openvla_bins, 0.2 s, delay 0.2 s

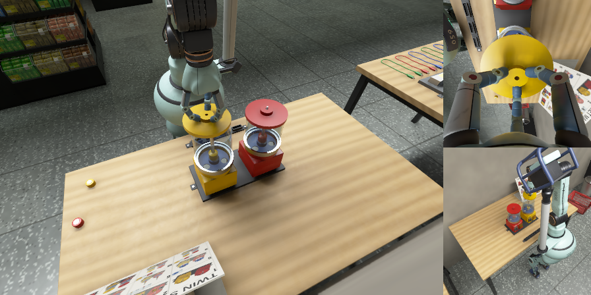R -42 -89 578, 3 66 75, -13 75 -65, 32, tips 0 -25 145, 21 12 145, -20 11 145. Base. Camera 718, -3 -65 -76

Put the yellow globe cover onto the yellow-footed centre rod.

129 129 130 128 128 128 31 128 128 128 128 128 128 128 128 128 128 128 128
